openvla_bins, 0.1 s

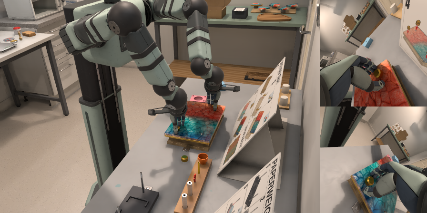R 61 78 1137, 7 87 50, 11 -50 86, 36, tips 13 15 105, 18 64 106, 4 64 105, -10 64 102. L 224 -5 1257, 6 86 50, -11 50 -86, 37, tips 12 -14 104, 18 -64 105, 4 -63 106, -10 -64 102. Base. Camera 700, -7 -87 -49

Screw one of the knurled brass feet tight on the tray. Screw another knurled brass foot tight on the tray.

128 128 127 126 94 108 115 128 128 128 128 128 128 128 128 128 128 128 128 128 128 128 125 95 109 118 128 128 128 128 128 128 128 128 128 128 128 128 128 128 128
